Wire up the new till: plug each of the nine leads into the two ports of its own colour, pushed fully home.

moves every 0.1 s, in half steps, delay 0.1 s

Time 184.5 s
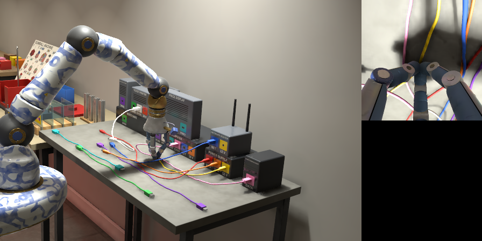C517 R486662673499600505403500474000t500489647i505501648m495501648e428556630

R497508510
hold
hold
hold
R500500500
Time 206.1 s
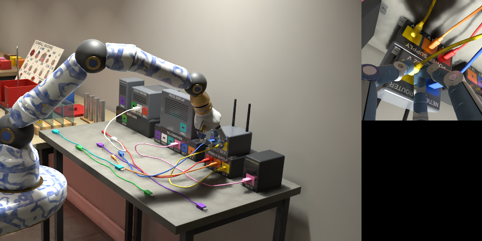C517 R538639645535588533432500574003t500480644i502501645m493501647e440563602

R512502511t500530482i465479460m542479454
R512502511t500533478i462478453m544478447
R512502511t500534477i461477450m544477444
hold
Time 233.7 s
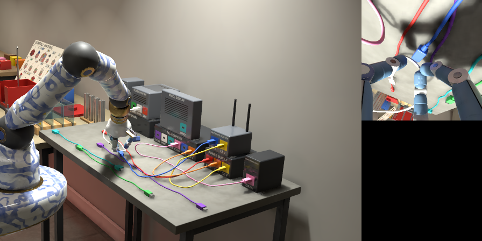C517 R451659682493587549406510469014t500468647i506503645m493502645e435562584

R495508504
R498510501
R500512500
R502508499
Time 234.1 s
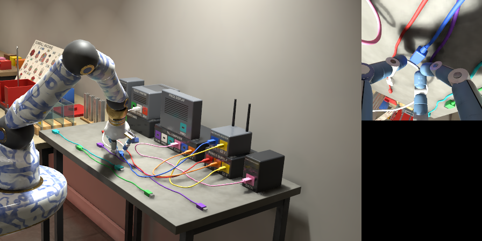C517 R451661682495587549406512468014t500468647i506503645m493502645e435562586

R505504502
R510502503
R511500502
R511498502
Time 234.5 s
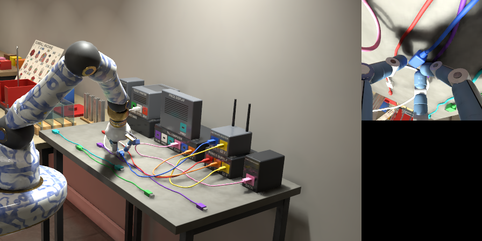C517 R452662683494587549406512468014t500468647i506503645m493502645e436563586

R512498504
R510500503
R505500496
R501500491
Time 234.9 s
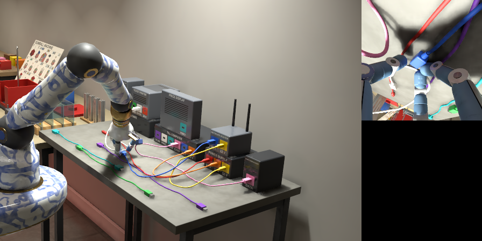C517 R454662683494587549406512468015t500468647i506503645m493502645e437563586

R500502489e494496496
R502504489
R502506493
R499506498
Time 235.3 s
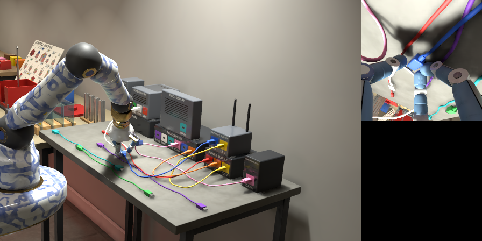C517 R455663681495587549406512468014t500468647i506503645m493502645e436563585

R499506503
R501506502
R500506500
R500500500
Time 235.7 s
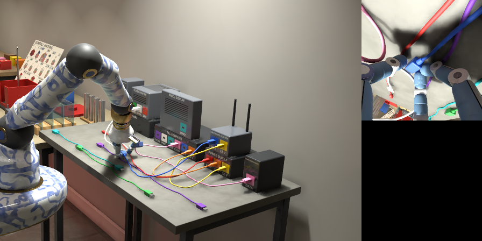C517 R455664681495587549406512468014t500468647i505503645m493502646e437563586

hold
hold
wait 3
R502502499t500504500i500501502m502501501
R501504497t500506500i499500502m504500501
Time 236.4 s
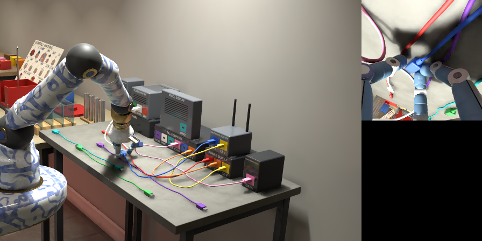C517 R454664681495587549406512468014t500468647i506503645m493502646e437563586

R501504497i498499502
R501506497t500506500i498498501m507499499
Rt500501500i497498501m508498499
Rt500503499i500499500m507499497
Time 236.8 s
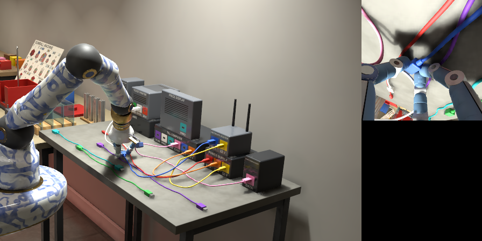C517 R455664680495587549406512468010t500473647i502502646m491502649e437564585

Rt500519492i482488486m527488482
R501504502t500534481i467480465m542479458
R501500497t500542471i460476446m548476439
R502496493t500540472i460476447
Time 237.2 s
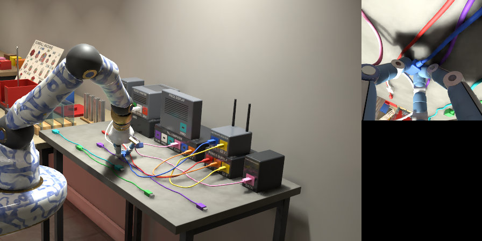C517 R455664680495587549406512468007t500476646i501502646m492501649e437564585

R502490487t500537475i463476452m547477444
R501486485t500532481i467478462m544479454
R501490491t500528485i470480468m541481461
hold
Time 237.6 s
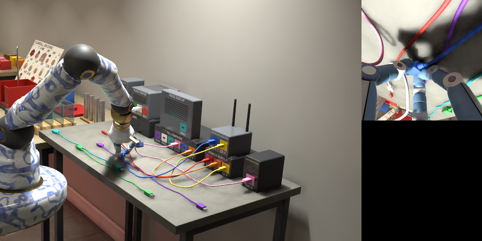C517 R455662678495587549406512468007t500478645i499503645m491501649e435563582

hold
hold
R503490484
R505476471
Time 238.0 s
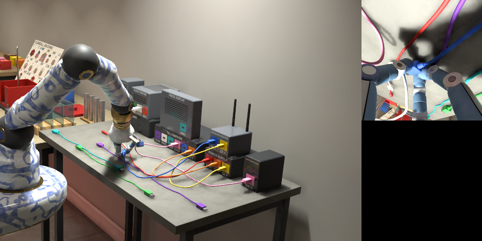C517 R455662677494587549406512468007t500478645i499503645m491501649e434564580

R504458469500504500500
R507446478499510503500t500530482i468479464m543480457
R520458491499522503500t500534479i466477458m545478450
R536480500499532504500t500537476i463476452m547477444
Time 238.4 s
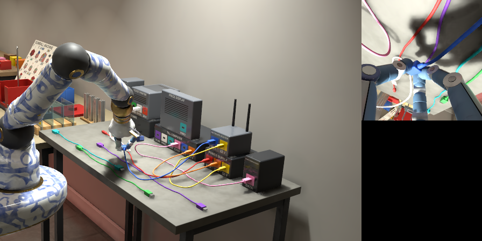C517 R457652672497587550404512474007t500478645i499503645m491501649e427560575

R544492504499536504500
R545494501501536504500t500532481i467478462m544479454
R544492499501536504500t500528484i471479468m541481461
R544492497501536504500
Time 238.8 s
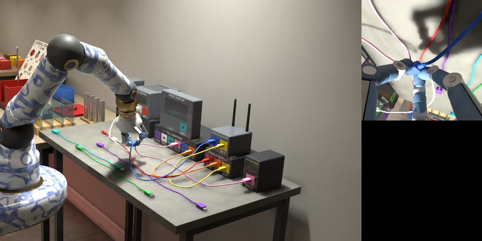C517 R467650672507587549400508500007t500478645i499503645m491501649e424556581

R544492499501536504500
R542492500501536504500
R545492501501538504500
R544494504501538504500
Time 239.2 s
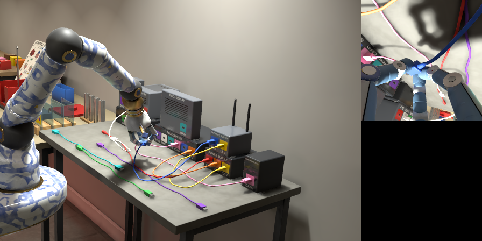C517 R477649672517587546404504527007t500478645i499503645m491501649e423552588

R543494508501536504500
R542494511503536503500t500530482i469479464m543480457
R541494515503536503500t500529484i470479467m541481460
R540494518503536501500t500532481i467478462m544479454
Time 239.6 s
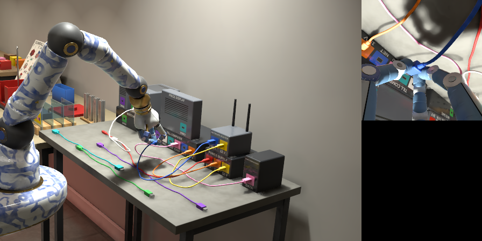C517 R487648673526587542415500553007t500478645i499503645m491501649e423550597

R541498521503536501500t500535477i465476455m546478447
R542506523503536503500t500538474i462475449m548477440
R540524522503530501500
R533538520503520501500i463475449
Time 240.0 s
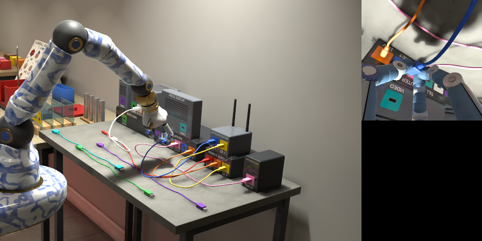C517 R496649678533588535432497573007t500478645i499503645m491501649e426551608

R522540515502510499500
R513534508
R503518503
R500506500500500500500t500533479i466477458m546478449
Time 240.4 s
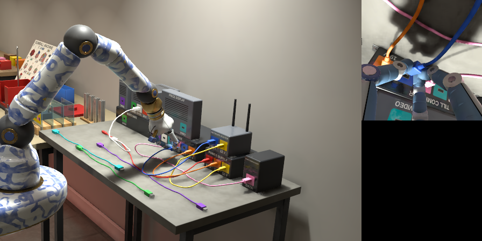C517 R501657681536587533437496578007t500478645i499503644m491501649e430554613

Rt500529484i470479467m542480459
R500500500t500528484i471479468m541481460
hold
R503500503499494496500
R504500505497486492500
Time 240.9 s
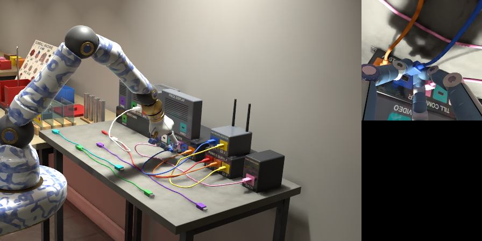C517 R501658681536587533437497577007t500478645i499503645m491501649e430555613

R505500507497484492500
R506500504497484492500
R506500504497484492500
R506502504499484492500
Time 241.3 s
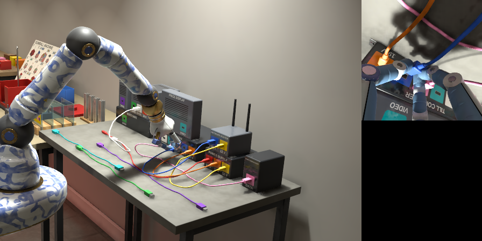C517 R502658682537586536428502569007t500478645i499503645m491501649e432556612

R506502506499484492500
R506500506499484492500
R506500506
R506500506499496498500
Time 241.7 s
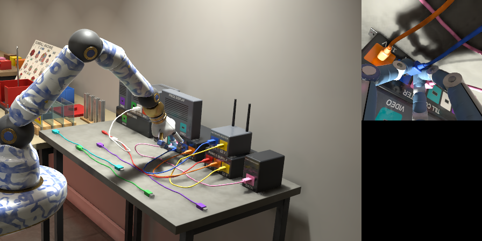C517 R503658683537584540421507560007t500478645i499503645m491501649e434557610

R509500507
R508500506
R508502506
R509500507
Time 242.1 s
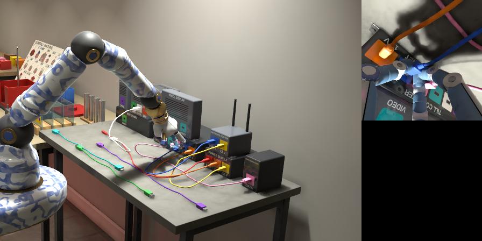C517 R505658685537584540420507559007t500478645i499503645m491501649e435558611

R509500507t500530483i469478465m543480457
R509500507t500533479i466477458m545478450
R510500509t500536476i464475452m548477443
R512500511t500538474i463475449m548476440
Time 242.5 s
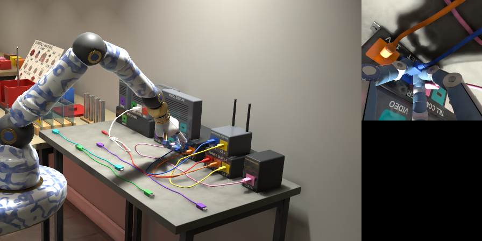C517 R506658686537584540420507560007t500478645i499503645m491501649e436559611

R497500499
R494500496
hold
hold
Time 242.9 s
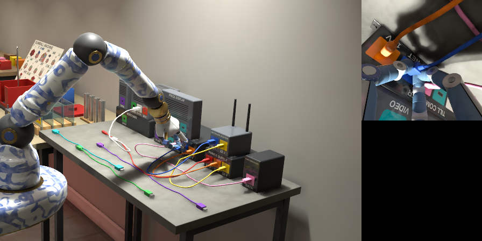C517 R507658686537584540420508559008t500479645i497503644m490500649e436559611

hold
hold
R503500503
R512500509
R515500512
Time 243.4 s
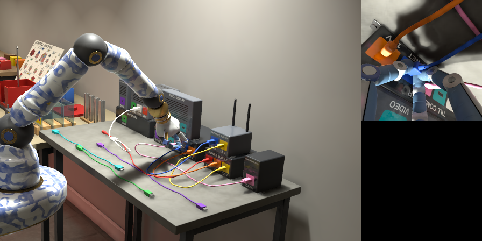C517 R507658686537584540420507559007t500479645i498504644m491501649e437560612

R515502512t500537475
R515502512
hold
R506502506
R500502500
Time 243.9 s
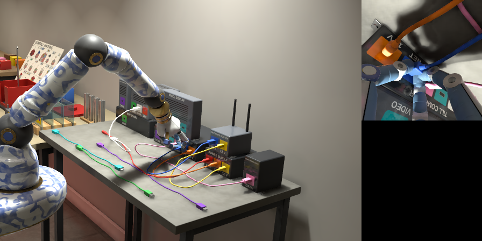C517 R507658686537584539420507560007t500479644i498504644m491501649e437560612

R500502500
hold
hold
Rt500504497i489488488m527489480
Rt500477499i506498500m505502496
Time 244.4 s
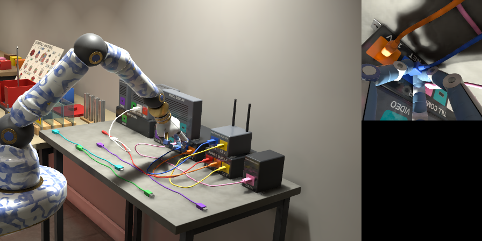C517 R507658686537584540420508559007t500479644i497504644m491501649e437560612

Rt500479498
Rt500478497m506502495
R501500497t500496501i502499500m506501497
Rt500507504
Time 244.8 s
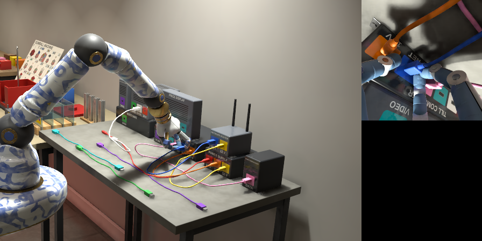C517 R507659687537584540420507559022t500458642i503504645m491502646e437560612

Rt500513505
hold
Rt500507501
hold
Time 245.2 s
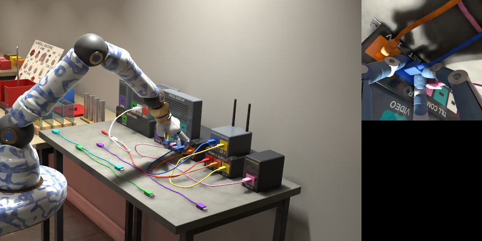C517 R507659687537584540420507559014t500470647i504505645m492502646e437560612

hold
hold
Rt500496500
Rt500495500
hold
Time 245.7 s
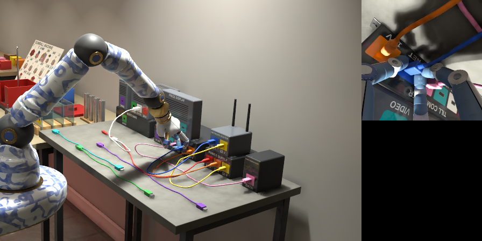C517 R507659687537584540420507559015t500468647i504505645m492502646e437560612

hold
hold
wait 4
R489486493
R475474490500496500500
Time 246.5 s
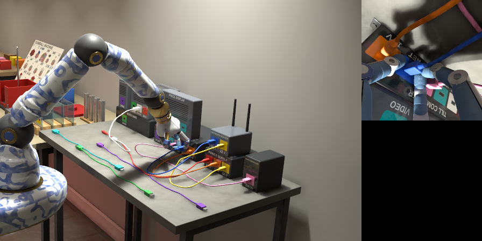C517 R507658687537584540420507559017t500466647i504505645m492502646e436559611

R456472496500484500500m504500498
R441478506499474503500
R430486512498468505500
R424492514498464505500
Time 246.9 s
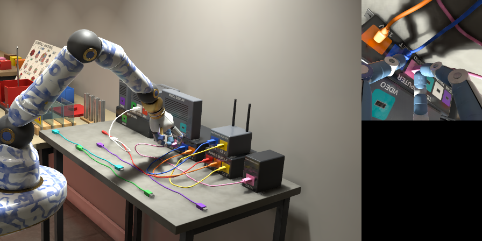C517 R496653687531584544413507548016t500466647i506503645m493502646e432556604

R425496516499462504500
R423500517499460504500
R423500517499460504500
R423500517499462504500
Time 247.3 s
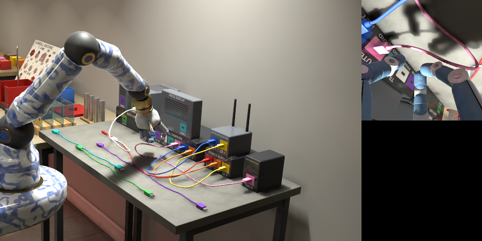C517 R479652690516585550403505522016t500466647i506503645m493502646e434558596

R423502517497462503500
R424502518497462503500
R424500518497462503500
R424500518497462503500
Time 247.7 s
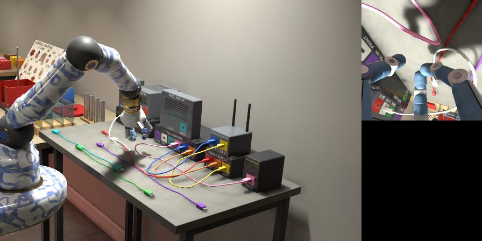C517 R462652694500586551400504494016t500466647i506503645m493502646e436561593

R424502518498460505500
R425504516498462505500
R425504516499462503500
R426506518498462501500
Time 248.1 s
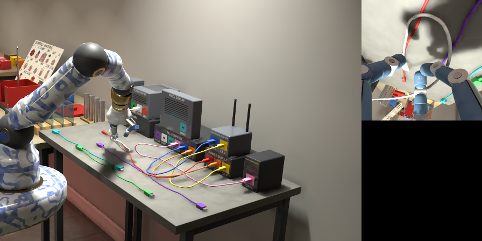C517 R445652697484587547406501466016t500466647i506503645m493502646e441565595

R436514516496468501500
R448518514497474503500
R467526508499482503500
R484530503
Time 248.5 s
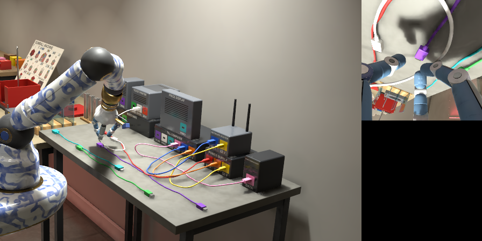C517 R431655701473587540416500445016t500466647i506503645m493502646e446569600

R494518500500498500500
R498504501
hold
hold
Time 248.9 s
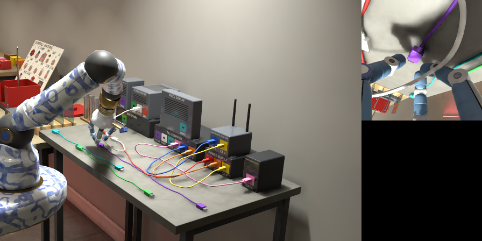C517 R430659701472587540418500443016t500466647i506503645m493502646e446570601

hold
R500500500500498500500
R501504497500496500500
R503508497502494499500
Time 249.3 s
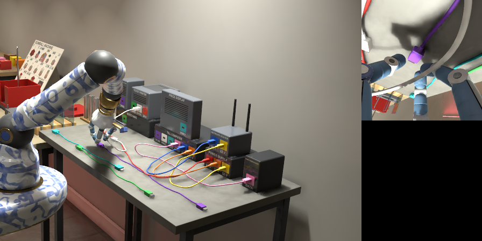C517 R430659701472587539418500442016t500466647i506503645m493502646e447570601

R503510497502494499500
R502512499
R500512500
R500510500
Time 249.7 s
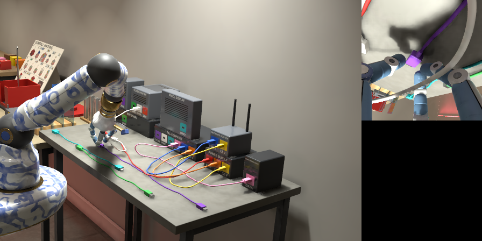C517 R430661700471587539420500440016t500466647i506503645m493502646e448572601

R500508500
R500506500
R500506500
R500506500
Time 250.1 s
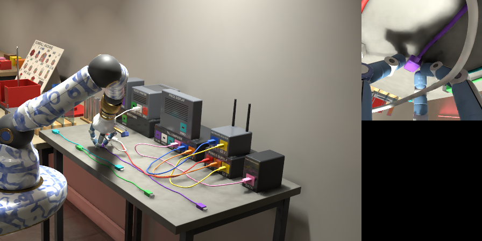C517 R430663700471587539420500440016t500466647i506503645m493502646e449573602

R500506500
R500506500
R500500500t500500499
hold
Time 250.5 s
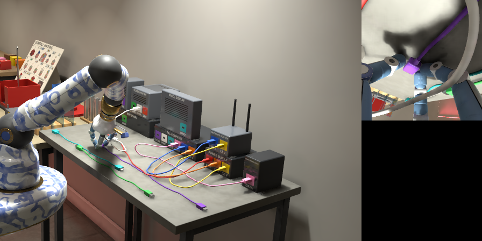C517 R430664700471587540420501440016t500466647i506503645m493502646e449573602

Rt500500498
Rt500499500
hold
Rt500500501
Rt500499501i502502502m500502501
Rt500504500i499499502m504500501
R500502500t500505500
R500506500i498499501
Rt500505500
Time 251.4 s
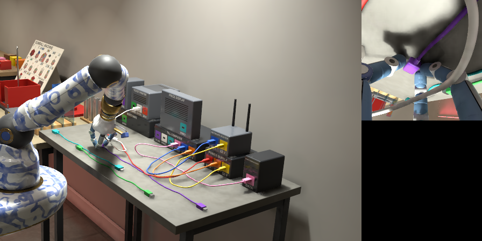C517 R430664700471587539420500440014t500469647i504502646m492502648e449573602

R498506501t500501500m506499497
Rt500518493i480489485m526487481
Rt500533483i466480464m541479459
Rt500540475i460477448m546477443
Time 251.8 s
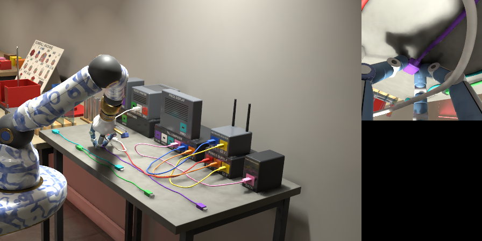C517 R430664700471587540420501440010t500472646i503501645m493501648e449573602

R499494498i461478449
R499476496498502501500i461478450
R500452487498508501500t500535479i463478455m543478449
R500434475500516500500t500529485i467480464m540480459
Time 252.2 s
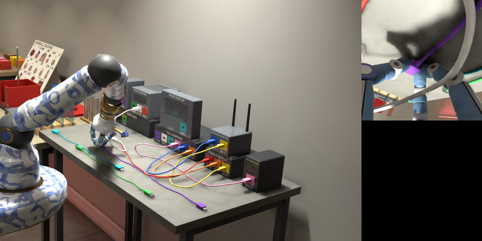C517 R430661700472587539419500441007t500474645i502501645m494501647e446570599

R501422461500524500500t500528486i468481466m539481461
R503414454498528501500t500532482i465479460m542479454
R502412451499532503500t500536478i462478453m544478447
R501410449499534503500t500537477i461477450m545477444
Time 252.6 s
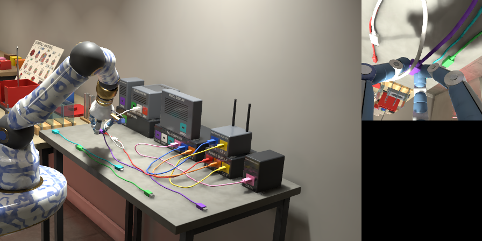C517 R431642691480588544409501457008t500474645i502501645m493501647e431559585

R504414452500534500500
R509422459500534500500
R519448476499536503500
R529482503499538503500e457472515
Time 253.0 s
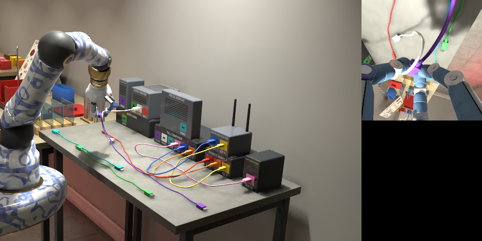C517 R433624682492587548402501483007t500474645i502501645m493501647e416553575

R538508529501536502500e467466545
R540524541501536502500
R542532547500536500500
R544532548502536499500
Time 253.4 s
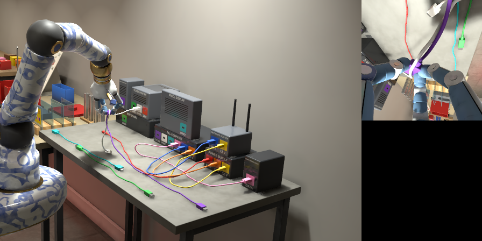C517 R442627688504588548401498510007t500474645i502501645m493501647e410546589

R546530545502538499500
R547530543502538499500
R548526545503538497500
R549526544503538497500
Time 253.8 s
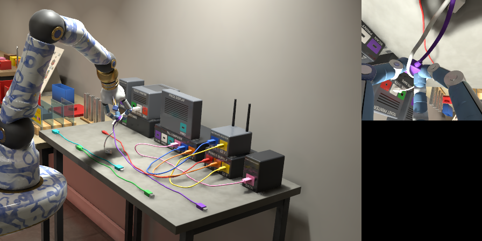C517 R452635698516588545407498537007t500474645i502501645m493501647e408543607

R549528542504538499500
R551530542504538499500
R551534543502538499500
R554540545502536499500
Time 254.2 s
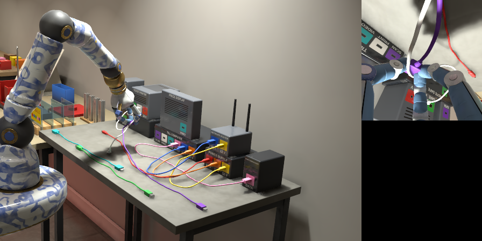C517 R463642707528587540422497562007t500474645i502501645m493501647e414547620

R550550540502532499500
R542554534502524499500
R528552524501514497500
R517544513499506498500
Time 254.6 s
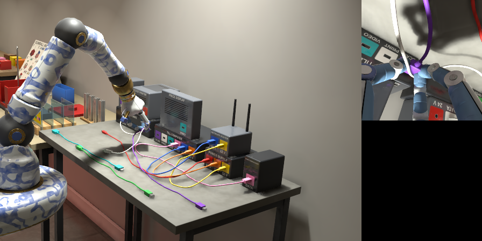C517 R473653715535588534436496577007t500474645i502501645m493501647e421553633

R506528506
R503512503t500534479i463478455m543478449
Rt500530484i467481464m540480459
Rt500527487i469482469m537482464
